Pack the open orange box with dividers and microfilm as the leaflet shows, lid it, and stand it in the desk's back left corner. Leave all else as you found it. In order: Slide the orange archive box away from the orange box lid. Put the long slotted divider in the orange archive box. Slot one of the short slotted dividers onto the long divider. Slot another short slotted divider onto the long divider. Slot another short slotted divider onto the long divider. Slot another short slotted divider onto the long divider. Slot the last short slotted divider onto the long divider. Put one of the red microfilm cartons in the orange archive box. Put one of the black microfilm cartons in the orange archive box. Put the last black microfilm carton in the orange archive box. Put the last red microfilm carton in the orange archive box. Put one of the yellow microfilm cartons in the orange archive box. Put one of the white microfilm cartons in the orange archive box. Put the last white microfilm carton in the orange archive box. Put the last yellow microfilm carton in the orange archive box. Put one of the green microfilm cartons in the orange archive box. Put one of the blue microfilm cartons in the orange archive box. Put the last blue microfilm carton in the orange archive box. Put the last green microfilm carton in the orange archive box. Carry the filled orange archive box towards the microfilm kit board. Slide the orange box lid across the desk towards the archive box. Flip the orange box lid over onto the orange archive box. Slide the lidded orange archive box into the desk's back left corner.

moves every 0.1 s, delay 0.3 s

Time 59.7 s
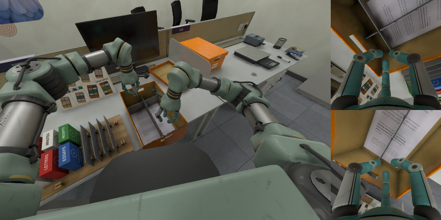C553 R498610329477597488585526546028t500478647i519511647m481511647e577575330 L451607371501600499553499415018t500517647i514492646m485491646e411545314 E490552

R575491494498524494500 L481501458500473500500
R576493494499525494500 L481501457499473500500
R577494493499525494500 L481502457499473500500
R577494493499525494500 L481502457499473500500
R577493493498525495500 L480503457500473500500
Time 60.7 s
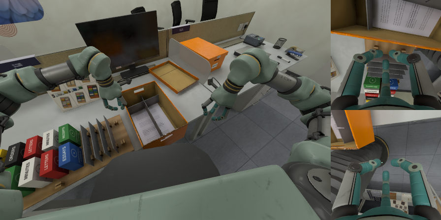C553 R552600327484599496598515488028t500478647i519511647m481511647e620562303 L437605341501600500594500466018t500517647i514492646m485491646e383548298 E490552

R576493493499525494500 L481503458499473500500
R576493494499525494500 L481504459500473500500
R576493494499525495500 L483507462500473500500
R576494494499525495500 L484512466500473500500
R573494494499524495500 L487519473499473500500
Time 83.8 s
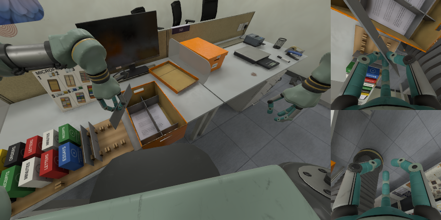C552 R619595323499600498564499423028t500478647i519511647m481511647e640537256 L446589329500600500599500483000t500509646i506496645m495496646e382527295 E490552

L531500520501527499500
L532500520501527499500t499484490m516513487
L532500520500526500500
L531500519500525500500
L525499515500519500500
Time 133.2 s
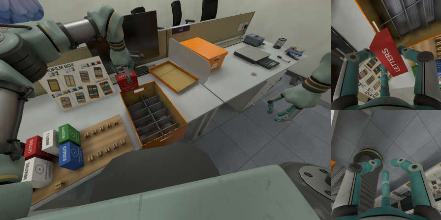C552 R619595323499600498564499423028t500478647i519511647m481511647e640538256 L446583378493599513547515413043t500538647i520484644m481484644e410527312 E490552

hold
L498498497
hold
hold
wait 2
L499509498500498501500
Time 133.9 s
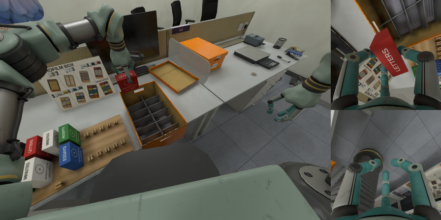C552 R619595323499600498564499423028t500478647i519511647m481511647e640538256 L446583378493599513547515413043t500538647i520484644m481484644e410527312 E490552

L498521498499497501500
L498539499i496509498m506513496
L498552500
L498558500e501541507
L498559500
L499554499
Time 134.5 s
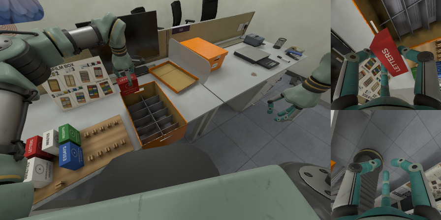C552 R619595323499600498564499423028t500478647i519511647m481511647e640538256 L446590378492599512549515414043t500538647i520484644m481484644e410530313 E490552

L499549499502501501500
L499544499
L499540499503501501500
L499535499503501501500
L499530499
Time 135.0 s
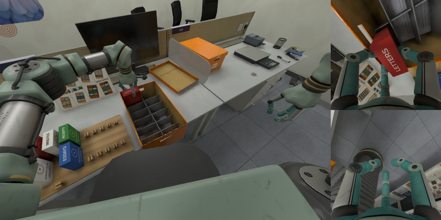C553 R619595323499600498564499423028t500478647i519511647m481511647e640538256 L446612378491599513549515414043t500538647i520484644m481484645e409544314 E490552

L499524499
L499518499
L499511499
hold
Li496509497m505514496
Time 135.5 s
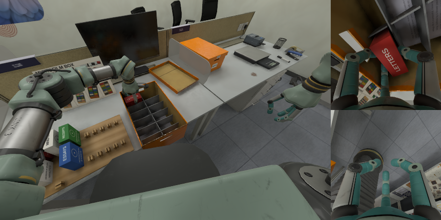C553 R619595323499600498564499423028t500478647i519511647m481511647e640538256 L446625379490598515548518414043t500538647i520484644m481484645e410553314 E490552

hold
hold
L499499499t500491498i498505499m503506498
Lt500499500i500500501m501500500
Lt500501500i502499500m499499500
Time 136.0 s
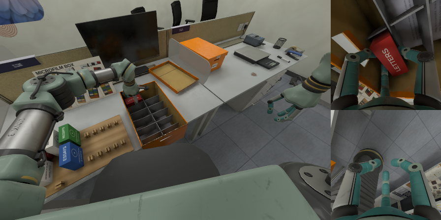C552 R619595323499600498564499423028t500478647i519511647m481511647e640538256 L446628379490598516547518414043t500538647i520484644m480485645e410555314 E490552

Lt500502500i503499500m497499500
Lt500503500i504498500m496499500
Lt500505500i510495501m489496501
Li513495501m485495501
Lt500505500i515495502m484495501
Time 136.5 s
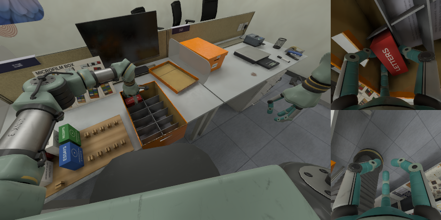C552 R619595323499600498564499423028t500478647i519511647m481511647e640538256 L445628379490598516547518414048t500541647i522483644m479483645e410555314 E490552

Li513495502m486496501
Lt500501499i509497501m490498500
Lt500496500
Lt500494500m497499500
L500493498i501499500m500500501
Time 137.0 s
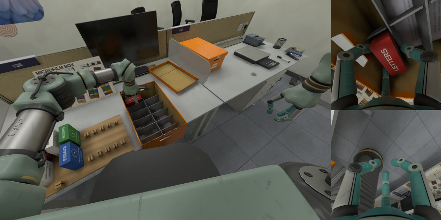C552 R619595323499600498564499423028t500478647i519511647m481511647e640538256 L445628379490598516548518414074t500547647i539479647m461478646e410555314 E490552

L501484496i499499500m501500501
L501472495499500500500i498500501m503500501
L502463494497500498500i496500500m505501500
L501453493493500495500i496501500m505502500
L500444492488500492500i496502500e505472502
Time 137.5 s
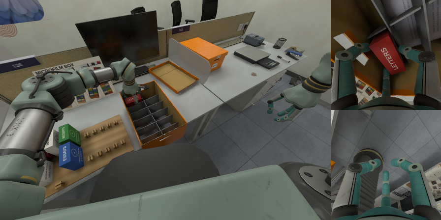C553 R619595323499600498564499423028t500478647i519511647m481511647e640538256 L446626379490598515548518414074t500541647i541478647m459478647e410554314 E490552

L490445486487497491500
L475456476489491492500i498501500
L458472466493484495500
L446486459497480497500
L440495455499478499500
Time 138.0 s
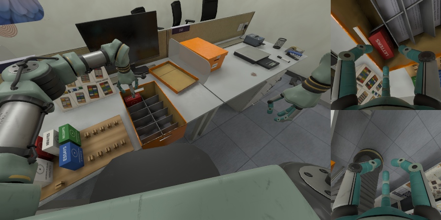C552 R619596323499600498564499423028t500478647i519511647m481511647e639538256 L445608376497600505549505413067t500541647i536479647m464479647e409545314 E490552

L438499454499478500500
L438501454499478500500
L438501454499478500500
L437502454500477500500
L437502453500477500500
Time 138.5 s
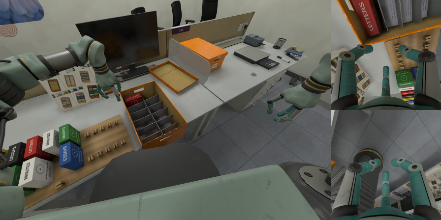C552 R619596323499600498564499423028t500478647i519511647m481511647e640538256 L425604361500600501570500429067t500541647i536479647m464479647e389541303 E490552

L437502453500477500500
L437502453499478500500
L437501454499478500500
L437501454500478500500
L437501454500478500500
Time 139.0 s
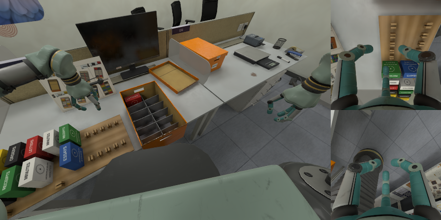C552 R619596323499600498564499423028t500478647i519511647m481511647e640538256 L402605344500600501588500453067t500541647i536479647m464479647e369542283 E490552

L437502453500477500500
L437502453500477500500
L438502453499477500500
L438502454499478500500
L438501454499478500500
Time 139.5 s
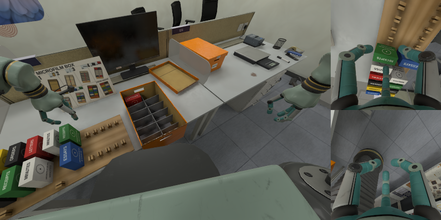C552 R619596324499600498564499423028t500478647i519511647m481511647e640538257 L378606327500600501598500480067t500541647i536479647m464479647e357544261 E490552

L437501454500478500500
L437501454500478501500
L437502454500477501500
L438502454500478501500
L440504455500477500500
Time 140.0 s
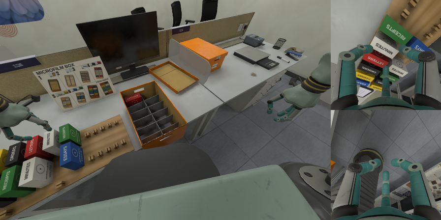C552 R619596324499600498564499423028t500478647i519511647m481511647e640538257 L354607310501600500599499510067t500541647i536479647m464479647e352546241 E490552

L444507457500477500500
L453512464500479500500
L466519474500482501500
L480519484500488501500
L491513492500493501500
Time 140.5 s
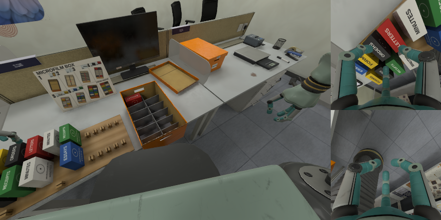C552 R619596324499600498564499423028t500478647i519511647m481511647e640538257 L331609293501600500592499539067t500541647i536479647m464479647e351547227 E490552

hold
hold
hold
L500499499500500500500
hold
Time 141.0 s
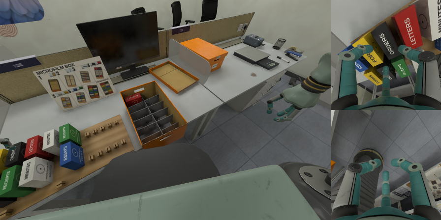C552 R619596324499600498564499423028t500478647i519511647m481511647e640538257 L324614288500600500586500551067t500541647i536479647m464479647e352548224 E490552

hold
hold
hold
hold
L502499500
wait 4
L500506500t500503500i502499500m499499500
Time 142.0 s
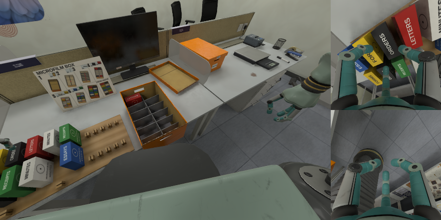C552 R619596324499600498564499423028t500478647i519511647m481511647e640538257 L324614288500600500586500552067t500541647i536479647m464479647e351548224 E490552

L500513501
L500520501t500502500
L499522501
L500522500
L500522499
L501520499
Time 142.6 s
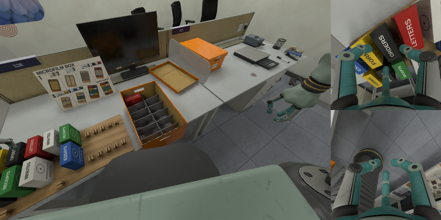C552 R619596324499600498564499423028t500478647i519511647m481511647e640538257 L324618289500600500586500551070t500543647i537478647m463479647e351549225 E490552

L500519499
L500513499
hold
hold
Lt500501500
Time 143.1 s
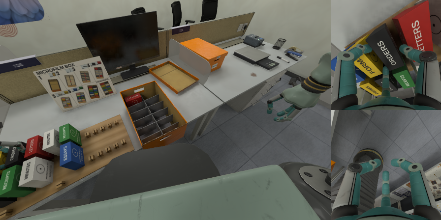C552 R619596324499600498564499423028t500478647i519511647m481511647e640538257 L324626289500600500586500552070t500543647i537478647m463479647e351550227 E490552

hold
L501499499
Lt500496500i496502500m504502500
Lt500495500i495502500m505503500
Lt500495500i495502500
Lt500495500i495503500m505503500
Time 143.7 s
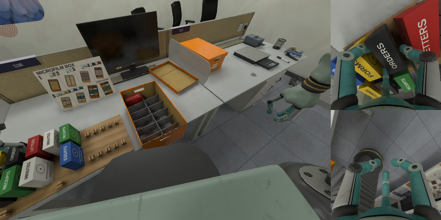C552 R619596324499600498564499423028t500478647i519511647m481511647e640538257 L324628289500600500586500552070t500543647i537479647m463479647e351550227 E490552

Lt500495500i495503500m505503500
Lt500500499i500501500m505503500
Lt500501499m506504499
hold
Lt500495499i495504498
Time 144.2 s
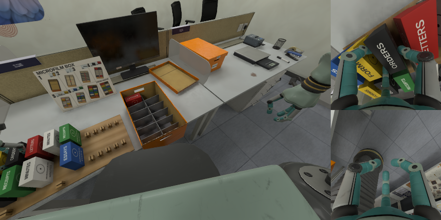C552 R619596324499600498564499423028t500478647i519511647m481511647e640538257 L324628289500600500586500552059t500538647i532481647m468481647e351550227 E490552

Lt500489498i488507497m508506497
Lt500484496i483510494m514510494
Lt500484496i485510495m515511494
Lt500483496i490510496
Li494510497m507511496
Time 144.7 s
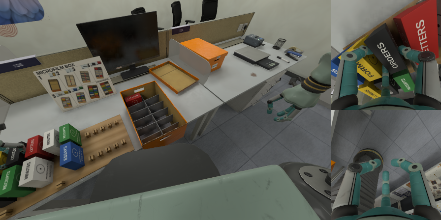C552 R619596324499600498564499423028t500478647i519511647m481511647e640538257 L324628289500600500586500552054t500539646i529482646m473483647e351550227 E490552

Lt500484496i496511497
Lm505512496
Li496512497m505513496
hold
Li497512498m504513497
L500497499
L500489499i498512498m503513497
L500479500
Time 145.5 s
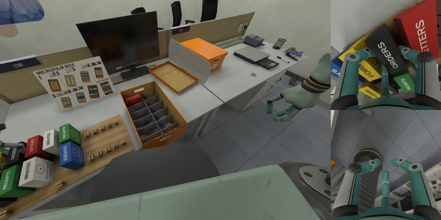C552 R619596324499600498564499423028t500478647i519511647m481511647e640538257 L324628289500600500586500552046t500538647i523485645m479484645e351550227 E490552

L501465500i499512497m502513497
L501452500
L501439499
L502430500
L507426504500501500500
L516429510500504500500
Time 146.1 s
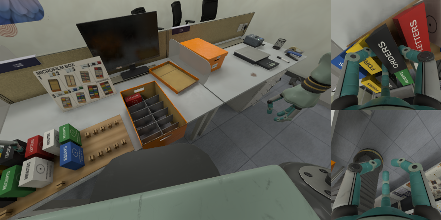C552 R619596324499600498564499423028t500478647i519511647m481511647e640538257 L324620289500600500586500551046t500539647i523486645m478485645e352549225 E490552

L532444521500510501500
L546461532500515501500
L557476540500518502500
L563484544500520502500e502491535
L565488545500520502500e503490538
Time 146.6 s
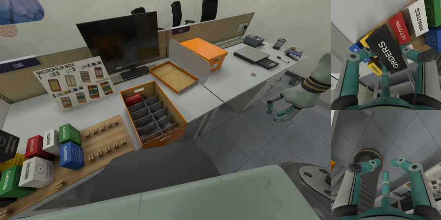C552 R619596324499600498564499423028t500478647i519511647m481511647e640538257 L327595292500600501587500548046t500539647i523486645m478486645e351546226 E490552

L566489544501520502500
L565490544501520502500
L566490544501520501500
L566491545501519501500
L566492545501518501500
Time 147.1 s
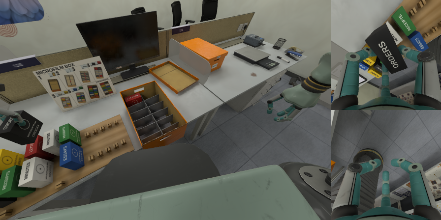C552 R619595324499600498564499423028t500478647i519511647m481511647e640538257 L350588308497600501597503525046t500539647i523486645m478486645e352542238 E490552

L565494545501518501500
L565494544501518501500
L565495544501519502500
L566495544501521502500
L566496545501522502500
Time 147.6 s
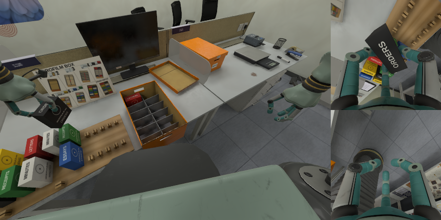C552 R619595324499600498564499423028t500478647i519511647m481511647e640538257 L375585325495600503600505500046t500539647i523486645m478486645e356538258 E490552

L565496545501523502500
L565497545501523502500
L565497544501523502500
L565497544501522502500t500481494i500511498m501512497
L565497544501521502500
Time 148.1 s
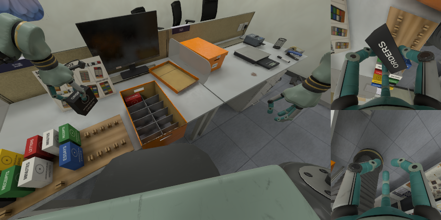C552 R619595324499600498564499423028t500478647i519511647m481511647e640538257 L399584343493600505596508473046t500540647i523486645m478486645e368535280 E490552

L564498544502521502500e558498548
L564498544502521502500e561499544
L564498544502521501500e564501541
L564498544501520501500
L565498544501520501500
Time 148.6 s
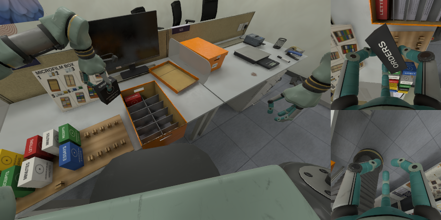C552 R619595323499600498564499423028t500478647i519511647m481511647e640538256 L424583360492599507584511447046t500540647i523486645m478486645e387532300 E490552

L564498544501520502500
L562498542502520502500
L558497540502519502500
L548498533502516502500
L537498525502512501500
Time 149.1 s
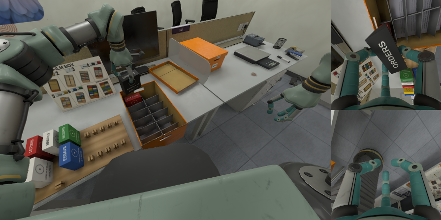C553 R619595323499600498564499424028t500478647i519511647m481511647e640538256 L449584378493599510567512426046t500540647i523486645m478486645e413531314 E490552

L523498514501508501500
hold
hold
hold
L499498498
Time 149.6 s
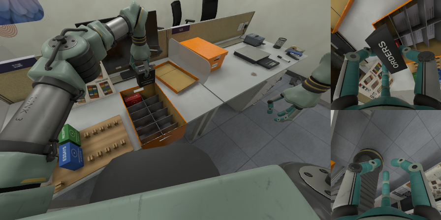C553 R619596323499600498564499423028t500478647i519511647m481511647e639538256 L467583391493599513550515415046t500540647i523486645m478486645e442532319 E490552

hold
hold
hold
hold
hold
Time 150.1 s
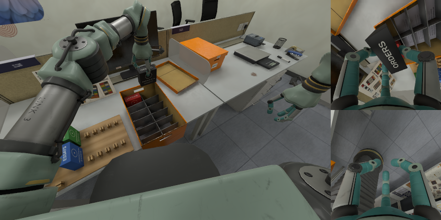C553 R619595323499600498564499423028t500478647i519511647m481511647e640538256 L468583392493599513549515414046t500540647i523486645m478486645e446532319 E490552

hold
L498509496501498499500
L498521495501497499500
L497540496501496499500
L497552497500498499500
L498558498
L499558499500500499500
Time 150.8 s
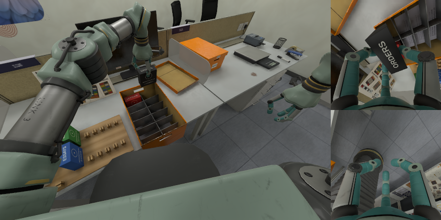C552 R619595323499600498564499423028t500478647i519511647m481511647e639538256 L468585392493599514550515415046t500540647i523486645m478486645e444533319 E490552

L499554499501500500500
L499550498502501500500
L499545498503501501500e501534499
L499541498503502501500
L499535498
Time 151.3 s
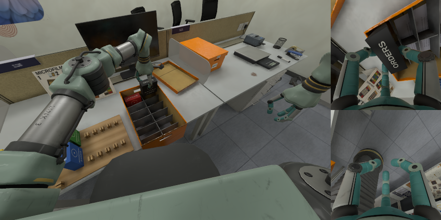C553 R619595323499600498564499423028t500478647i519511647m481511647e639538256 L468606392493599513552515416046t500540647i523486645m478486645e441546320 E490552

L499529498502502502500
L499523498
L499518498
L499511498
hold
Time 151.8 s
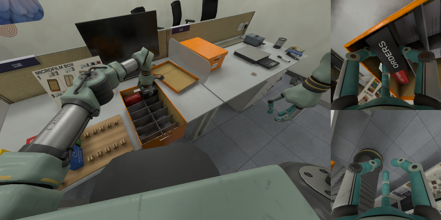C553 R619595323499600498564499423028t500478647i519511647m481511647e639538256 L468622392492598516550518415046t500540647i523486645m479486645e440556320 E490552

hold
hold
hold
hold
hold
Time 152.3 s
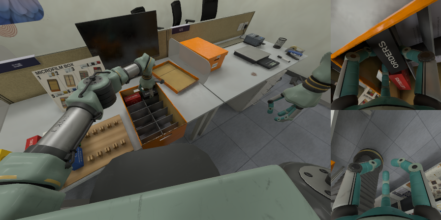C553 R619595323499600498564499423028t500478647i519511647m481511647e639538256 L468627392491598517549519415046t500540647i523486645m479486645e441559319 E490552

L498498497
L497498496
hold
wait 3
Lt500485496i497506498m502507498
Lt500494499i500503500m500504500
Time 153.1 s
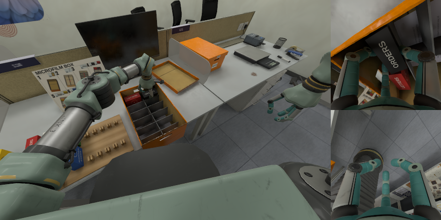C553 R619595323499600498564499423028t500478647i519511647m481511647e639538256 L467628392491598517549519415046t500540647i523486645m479486645e440559319 E490552

Lt500501500i501500500m499500500
Lt500502500i502500500m498499500
Lt500503500i503499500m497499500
Lt500503500i505498500m496498500
Lt500503500i511494501m489495501
Li513493501
Lt500499500i513492501m491497501
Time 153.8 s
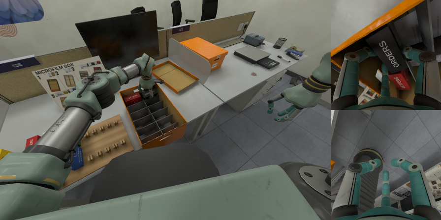C553 R619595323499600498564499423028t500478647i519511647m481511647e639538256 L467627392491598517549519415050t500543647i524485645m477484645e440559319 E490552

Lt500496500i510493501
Li507495500
Li504496500
L499497498
L500490497i501497500
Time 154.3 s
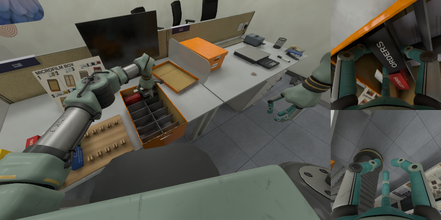C552 R619595323499600498564499423028t500478647i519511647m481511647e639538256 L467627392491598517549519415069t500544647i538479646m466480646e440559319 E490552

L501480495i499498500
L501468494498500498500
L501460493495500497500i497499500
L500452492491500495500i497502500
L498447491487500493500i496503500
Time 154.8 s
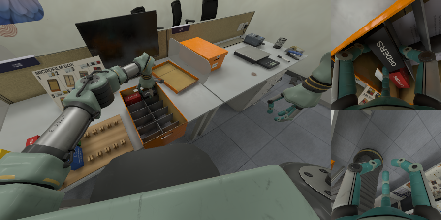C553 R619595323499600498564499423028t500478647i519511647m481511647e639538256 L467626392491598517549519415070t500542647i540477646m465480646e439558319 E490552

L494452487487498493500
L487464481490496494500
L480477476494494496500
L475486473497492498500
L467492466498490499500
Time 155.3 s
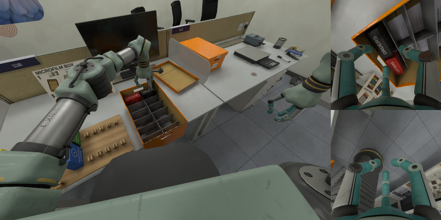C552 R619595323499600498564499423028t500478647i519511647m481511647e639538256 L468609389497600506550507413067t500542647i536478646m465480646e442547320 E490552

L459496458499487499500e427502485
L450499451499485499500e419508478
L446500447500483499500
L444501446500483500500
L443501445500483500500
